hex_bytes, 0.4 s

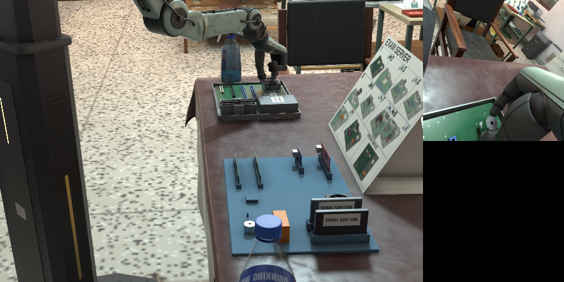R 183 579 1861, 2 100 2, 72 -2 69, 15, tips 19 32 148, 20 80 150, 8 52 90, -13 49 80. Base. Camera 1398, -1 40 92, 100 2 0

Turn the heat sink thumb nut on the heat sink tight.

8008008007FE7FD7C0E727FD8298007FB7E3803800800800800800800800800800
